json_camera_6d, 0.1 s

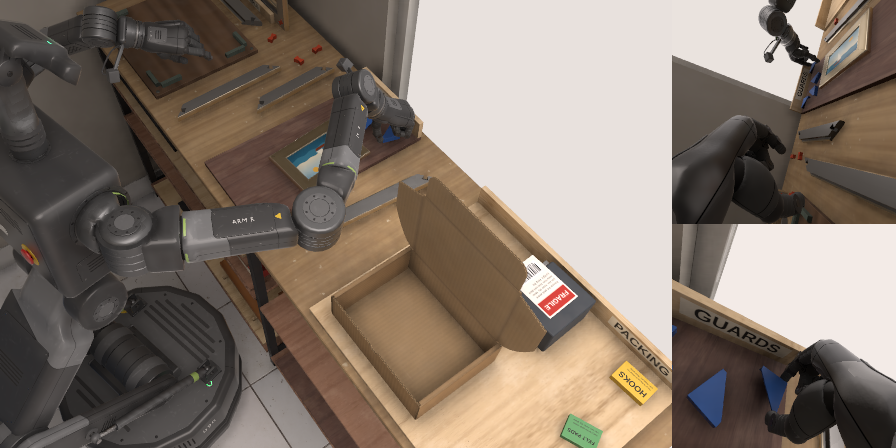R 129 -207 1481, 0 55 83, 93 -30 20, 24, tips 15 19 124, 16 73 125, 6 43 71, -10 40 63, -21 39 57. L -327 -385 1487, 40 10 91, -92 2 40, 34, tips 15 -13 124, 15 -81 125, 6 -43 75, -10 -40 66, -22 -39 59. Base. Camera 1158, 0 -55 -83
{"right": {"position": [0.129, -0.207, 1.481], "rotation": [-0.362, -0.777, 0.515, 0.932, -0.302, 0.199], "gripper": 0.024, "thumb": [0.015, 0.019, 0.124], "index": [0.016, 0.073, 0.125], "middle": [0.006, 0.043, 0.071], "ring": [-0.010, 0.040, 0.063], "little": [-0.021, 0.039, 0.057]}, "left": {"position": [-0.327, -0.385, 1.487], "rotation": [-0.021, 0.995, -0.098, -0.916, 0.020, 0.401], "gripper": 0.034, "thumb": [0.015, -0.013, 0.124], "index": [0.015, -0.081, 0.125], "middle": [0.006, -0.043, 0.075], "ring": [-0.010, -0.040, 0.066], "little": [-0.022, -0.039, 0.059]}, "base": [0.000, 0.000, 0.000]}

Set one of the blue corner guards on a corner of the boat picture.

{"right": {"position": [0.126, -0.217, 1.468], "rotation": [-0.402, -0.759, 0.512, 0.916, -0.333, 0.225], "gripper": 0.009, "thumb": [0.016, 0.025, 0.123], "index": [0.016, 0.068, 0.124], "middle": [0.006, 0.043, 0.069], "ring": [-0.010, 0.040, 0.061], "little": [-0.021, 0.039, 0.055]}, "left": {"position": [-0.327, -0.385, 1.487], "rotation": [-0.021, 0.995, -0.098, -0.916, 0.020, 0.401], "gripper": 0.034, "thumb": [0.015, -0.013, 0.124], "index": [0.015, -0.081, 0.125], "middle": [0.006, -0.043, 0.074], "ring": [-0.010, -0.040, 0.066], "little": [-0.021, -0.039, 0.059]}, "base": [0.000, 0.000, 0.000]}
